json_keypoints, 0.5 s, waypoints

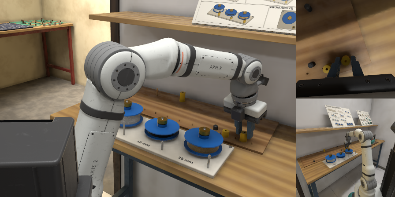R 309 -495 31, 18 -24 -95, -80 -60 0, 26. Base. Camera -397 -123 438, 92 -9 -38, -9 -100 3
{"arm": {"points": [288.4, -466.4, 145.2, 328.1, -481.5, 30.5, 290.8, -509.2, 30.7]}, "base": [0.0, 0.0, 0.000]}

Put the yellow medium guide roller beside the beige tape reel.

{"arm": {"points": [286.7, -465.0, 154.1, 319.9, -484.1, 39.4, 296.1, -502.3, 39.5]}, "base": [0.3, 0.0, 0.000]}
